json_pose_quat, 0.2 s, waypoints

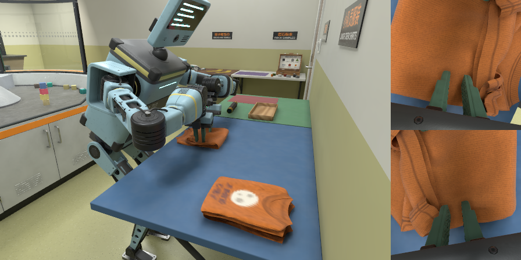R 374 -96 32, 0 22 -98, 100 9 2, 19. L 362 30 31, 0 -22 -98, -100 -8 2, 19. Base. Camera 705 -1007 439, -34 87 -35, 93 36 0
{"right": {"position": [0.374, -0.096, 0.032], "rotation": [0.075, -0.671, -0.733, -0.083], "gripper": 0.019}, "left": {"position": [0.362, 0.030, 0.031], "rotation": [0.082, 0.732, -0.672, 0.076], "gripper": 0.019}, "base": [0.000, 0.000, 0.000]}

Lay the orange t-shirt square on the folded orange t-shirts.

{"right": {"position": [0.375, -0.096, 0.027], "rotation": [0.074, -0.671, -0.733, -0.084]}, "left": {"position": [0.362, 0.029, 0.026]}}
